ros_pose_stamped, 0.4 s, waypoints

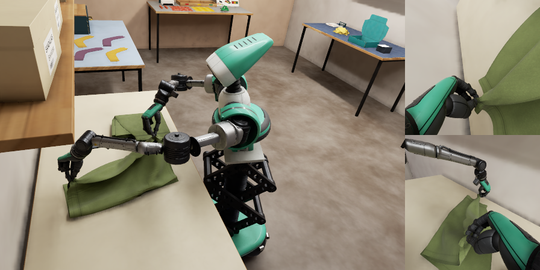R 415 111 990, -19 34 -92, 83 56 3, 0, tips 19 45 122, 26 56 126, 6 51 123, -10 43 56, -22 42 51. L 714 345 902, 13 37 -92, -69 70 18, 0, tips 18 -50 120, 25 -59 126, 5 -45 120, -10 -43 56, -22 -42 51. Base. Camera 276 1220 1748, -6 -83 -56, -100 1 9
right_pose: {position: {x: 0.4146, y: 0.1106, z: 0.9900}, orientation: {x: -0.458, y: -0.867, z: -0.107, w: 0.165}}
right_gripper: {position: 0.0000}
right_thumb: {thumb_x: 0.0187, thumb_y: 0.0454, thumb_z: 0.1222}
right_index: {index_x: 0.0257, index_y: 0.0561, index_z: 0.1258}
right_middle: {middle_x: 0.0063, middle_y: 0.0510, middle_z: 0.1227}
right_ring: {ring_x: -0.0104, ring_y: 0.0431, ring_z: 0.0558}
right_little: {little_x: -0.0219, little_y: 0.0420, little_z: 0.0511}
left_pose: {position: {x: 0.7138, y: 0.3452, z: 0.9024}, orientation: {x: -0.359, y: 0.911, z: 0.151, w: 0.132}}
left_gripper: {position: 0.0000}
left_thumb: {thumb_x: 0.0183, thumb_y: -0.0499, thumb_z: 0.1204}
left_index: {index_x: 0.0250, index_y: -0.0595, index_z: 0.1264}
left_middle: {middle_x: 0.0050, middle_y: -0.0448, middle_z: 0.1201}
left_ring: {ring_x: -0.0101, ring_y: -0.0432, ring_z: 0.0559}
left_little: {little_x: -0.0219, little_y: -0.0416, little_z: 0.0508}
base: {forward: 0.0000, left: 0.0000, turn_left: 0.000}

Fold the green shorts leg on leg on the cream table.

right_pose: {position: {x: 0.4261, y: 0.0874, z: 0.9634}, orientation: {x: -0.454, y: -0.855, z: -0.147, w: 0.204}}
right_gripper: {position: 0.0005}
right_thumb: {thumb_x: 0.0215, thumb_y: 0.0808, thumb_z: 0.0989}
right_index: {index_x: 0.0191, index_y: 0.0337, index_z: 0.1151}
right_middle: {middle_x: 0.0042, middle_y: 0.0358, middle_z: 0.1131}
right_ring: {ring_x: -0.0106, ring_y: 0.0428, ring_z: 0.0559}
right_little: {little_x: -0.0214, little_y: 0.0417, little_z: 0.0514}
left_pose: {position: {x: 0.7176, y: 0.3389, z: 0.8921}, orientation: {x: -0.361, y: 0.903, z: 0.186, w: 0.140}}
left_thumb: {thumb_x: 0.0213, thumb_y: -0.0805, thumb_z: 0.0995}
left_index: {index_x: 0.0191, index_y: -0.0333, index_z: 0.1147}
left_middle: {middle_x: 0.0049, middle_y: -0.0362, middle_z: 0.1138}
left_ring: {ring_x: -0.0102, ring_y: -0.0435, ring_z: 0.0558}
left_little: {little_x: -0.0215, little_y: -0.0416, little_z: 0.0508}
